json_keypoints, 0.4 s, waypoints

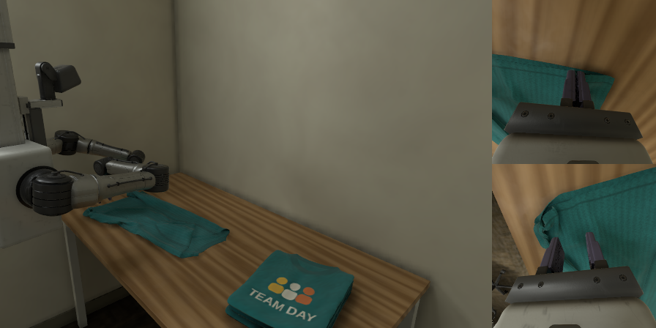R 407 167 77, 3 31 -95, 100 -8 0, 39. L 591 232 50, -10 28 -95, 99 -5 -12, 2. Base. Camera -346 -1194 690, 77 57 -29, 60 -80 3
{"right": {"points": [403.0, 129.4, 190.8, 377.2, 169.1, 76.6, 436.0, 164.1, 76.9]}, "left": {"points": [602.9, 197.9, 164.6, 602.0, 231.4, 48.9, 579.7, 232.6, 51.6]}, "base": [0.0, 0.0, 0.000]}

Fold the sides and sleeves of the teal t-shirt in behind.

{"right": {"points": [402.9, 129.5, 190.9, 377.2, 169.2, 76.7, 436.0, 164.2, 76.9]}, "left": {"points": [597.4, 199.7, 145.1, 597.0, 232.7, 29.1, 573.6, 233.9, 31.9]}}
